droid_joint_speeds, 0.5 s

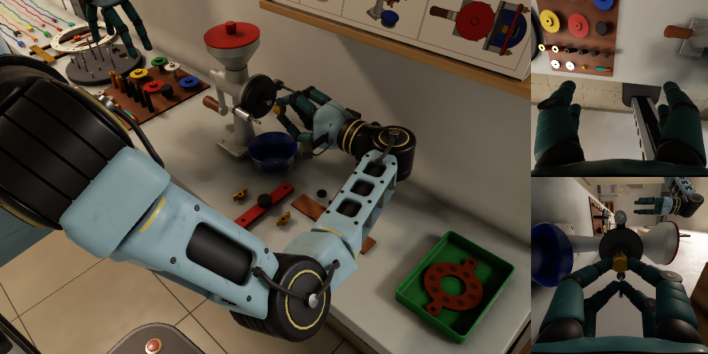R joints 19 28 -14 78 -61 78 92, 505 -122 148, 10 99 -3, 1 3 100, 16, tips 19 -15 131, 19 17 131, -19 5 131, -19 -6 131. L joints 90 65 -80 118 95 -99 143, 417 253 223, 0 0 -100, 0 -100 0, 112, tips 19 66 131, 19 -66 131, -19 -66 131, -19 66 131. Torso joints 702. Base. Camera -2 -539 595, 52 51 -69, 64 -76 -8

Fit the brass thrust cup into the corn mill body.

[0.01, -0.02, -0.01, -0.01, 0.00, -0.02, -0.01, 0.99, 0.000, 0.000, 0.000, 0.000, 0.000, 0.000, 0.000, 0.000, 0.000, 0.000, 0.000, 0.000, 0.00, 0.00, 0.00, 0.00, 0.00, 0.00, 0.00, 0.00, 0.000, 0.000, 0.000, 0.000, 0.000, 0.000, 0.000, 0.000, 0.000, 0.000, 0.000, 0.000, 0.000, 0.000, 0.000, 0.000]
